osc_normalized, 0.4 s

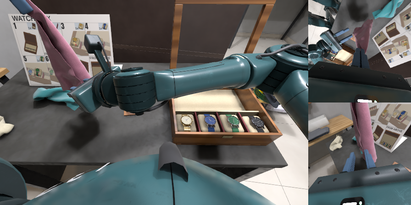R 346 223 197, 41 82 -40, 89 -45 0, 29. L 383 285 365, 13 -22 -97, 87 50 0, 2. Base. Head 6 49. Camera 107 8 429, 66 7 -75, 10 -100 0

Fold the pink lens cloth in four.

[0.043, 0.088, -0.040, 0.000, 0.000, 0.000, 0.48, 0.000, 0.000, 0.000, 0.000, 0.000, 0.000, 0.99, 0.000, 0.000, 0.000, 0.000, 0.000]
